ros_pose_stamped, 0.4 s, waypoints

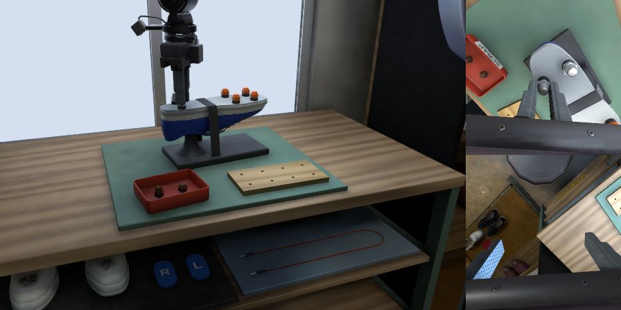R 307 4 380, 0 0 -100, 0 100 0, 110. L 316 582 169, 0 0 -100, 100 4 0, 15. Base. Camera -504 235 406, 89 25 -39, 28 -96 1
right_pose: {position: {x: 0.3069, y: 0.0042, z: 0.3797}, orientation: {x: 0.000, y: -1.000, z: 0.001, w: 0.000}}
right_gripper: {position: 0.1100}
left_pose: {position: {x: 0.3164, y: 0.5820, z: 0.1688}, orientation: {x: -0.693, y: -0.721, z: 0.003, w: 0.000}}
left_gripper: {position: 0.0151}
base: {forward: 0.0000, left: 0.0000, turn_left: 0.000}

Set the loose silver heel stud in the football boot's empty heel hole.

right_pose: {position: {x: 0.3072, y: 0.0048, z: 0.3805}, orientation: {x: 0.000, y: -1.000, z: 0.001, w: 0.000}}
left_pose: {position: {x: 0.3158, y: 0.5840, z: 0.1668}, orientation: {x: -0.948, y: -0.319, z: 0.002, w: 0.000}}
left_gripper: {position: 0.0000}
base: {forward: 0.0001, left: -0.0001, turn_left: -0.001}
